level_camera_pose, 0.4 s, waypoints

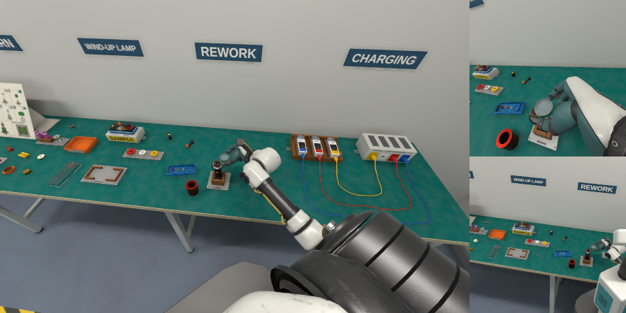R -38 588 526, -73 68 8, 11 0 99, 22, tips 15 21 124, 15 71 125, 6 45 63, -10 42 56, -22 42 51. Base. Head -34 47. Camera 758, 0 74 67, 100 0 0
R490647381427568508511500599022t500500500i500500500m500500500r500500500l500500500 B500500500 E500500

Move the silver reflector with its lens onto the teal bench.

R504663378427568508511500599007t501512498i501488497r499501499
